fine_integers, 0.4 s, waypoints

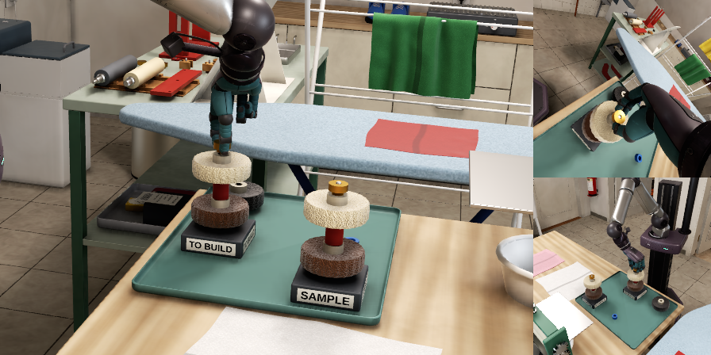R 508 32 180, 0 0 -100, -5 100 0, 20, tips 15 26 124, 24 62 125, 6 60 125, -10 40 63, -21 39 57. Camera 435 -1295 587, 10 94 -33, 99 -9 5
50839,3201,17980,726,-31374,-55,1977,1529,2579,12382,2419,6152,12549,628,5961,12501,-972,3974,6311,-2091,3890,5697

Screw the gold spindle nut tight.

50898,3098,17949,-9634,-29852,54,536,1627,3864,12080,2215,5258,12242,610,5329,12215,-962,4024,5818,-2026,3895,5392
